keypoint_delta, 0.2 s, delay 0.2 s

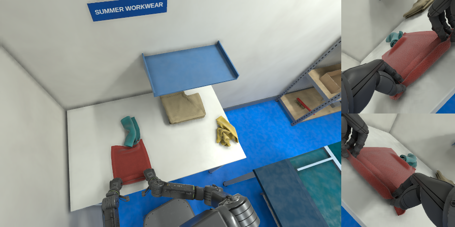R -87 1196 172, -13 99 2, -42 -7 90, 4, tips 13 26 106, 18 42 105, 3 44 105, -11 41 103, -23 40 92. L -244 1195 125, 4 100 7, 15 7 -99, 3, tips 14 -28 106, 18 -44 106, 3 -43 105, -11 -39 102, -24 -39 92. Base. Camera 1214, 5 88 47, 100 -6 0

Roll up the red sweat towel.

R495489514506498486511502478t502523492i498491496m500497498r500498499l500501500 L495488514504499487505502478t501479492i499510496m500505498r500500501l500500500 B500500500
